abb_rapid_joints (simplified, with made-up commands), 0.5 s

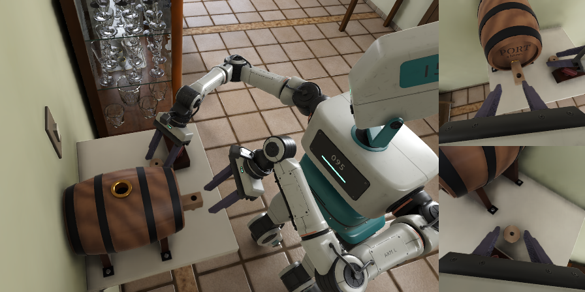R joints 52 70 -42 108 -106 73 14, 541 -355 39, 50 16 -85, 30 -95 0, 67. L joints 94 2 -71 97 -116 98 73, 478 -101 161, 51 -20 -84, -29 -96 5, 58. Torso joints 308. Base. Camera 747 251 964, -37 -49 -79, -87 49 10
T_ROB_R: MoveAbsJ [51.8,70.4,-42.5,107.6,-106.0,72.9,13.7], v10, fine, tool0;
T_ROB_R: g_MoveTo 67.1;
T_ROB_L: MoveAbsJ [93.9,2.0,-70.6,96.9,-115.8,98.1,72.6], v10, fine, tool0;
T_ROB_L: g_MoveTo 57.8;
Set_torso [308.5];
Set_base [0.0,0.0,0.0];

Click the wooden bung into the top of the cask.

T_ROB_R: MoveAbsJ [51.8,70.3,-42.5,107.6,-105.9,72.9,13.6], v10, fine, tool0;
T_ROB_R: g_MoveTo 33.5;
T_ROB_L: MoveAbsJ [88.7,25.0,-64.1,115.9,-107.8,95.9,59.0], v300, fine, tool0;
Set_base [-0.1,0.0,0.0];
